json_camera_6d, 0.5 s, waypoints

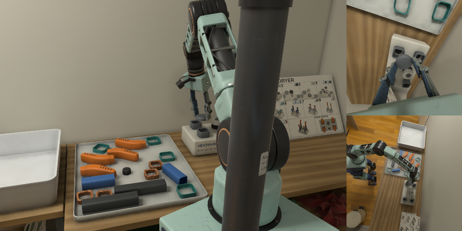R 119 -10 1261, 16 84 51, -73 -25 64, 52. Base. Camera 608, 1 -94 -35
{"arm": {"position": [0.119, -0.010, 1.261], "rotation": [-0.665, 0.477, -0.575, -0.729, -0.248, 0.638], "gripper": 0.052}, "base": [0.000, 0.000, 0.000]}

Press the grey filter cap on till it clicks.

{"arm": {"position": [0.192, -0.040, 1.323], "rotation": [-0.671, 0.479, -0.566, -0.723, -0.257, 0.641], "gripper": 0.043}, "base": [0.000, 0.000, 0.000]}
